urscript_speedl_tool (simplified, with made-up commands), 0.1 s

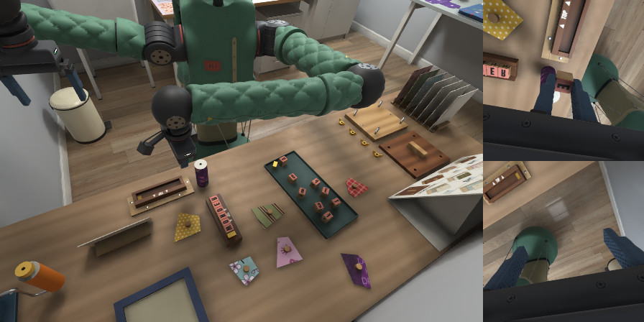R -422 369 474, 0 100 0, -98 0 -22, 110. L -139 530 430, -7 99 14, -50 -16 85, 23. Base. Camera 673, 4 78 63, 100 -5 0

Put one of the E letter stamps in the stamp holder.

right: speedl(in_tool([-0.001, 0.004, 0.001, 0.00, 0.00, 0.00]), a=5)
right: rq_move(0)
left: speedl(in_tool([0.071, 0.006, 0.088, -0.05, 0.00, 0.08]), a=5)
left: rq_move(213)
set_base([0.000, 0.000, 0.00])
